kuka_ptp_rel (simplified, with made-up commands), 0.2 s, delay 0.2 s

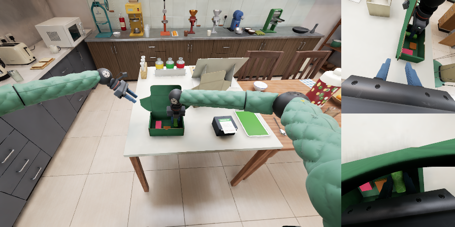R joints 71 32 -94 97 72 -78 68, 755 -57 51, 0 0 -100, -1 -100 0, 29. L joints 78 51 -92 92 121 -55 -63, 827 196 195, -3 -68 -74, -100 0 4, 40. Torso joints 783. Base. Head -2 45. Camera 148 -1 744, 70 -3 -71, -4 -100 0

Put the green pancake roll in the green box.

R: PTP_REL {A1 -0.46, A2 -0.24, A3 -0.06, A4 -0.64, A5 -0.22, A6 0.25, A7 -0.30}
R: GRIP(40.9)
